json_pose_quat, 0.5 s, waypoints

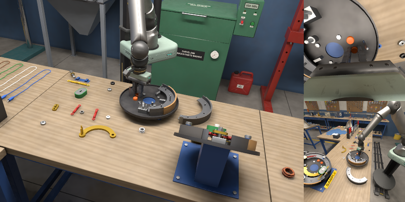R 430 -314 852, 0 -1 -100, -92 -40 0, 20. Base. Camera 1275 -892 1507, -65 51 -56, 58 81 7
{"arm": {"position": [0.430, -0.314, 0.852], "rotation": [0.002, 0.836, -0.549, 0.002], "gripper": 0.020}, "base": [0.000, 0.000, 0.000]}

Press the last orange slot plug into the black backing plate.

{"arm": {"position": [0.430, -0.314, 0.854], "rotation": [0.003, 0.839, -0.543, 0.001], "gripper": 0.035}}
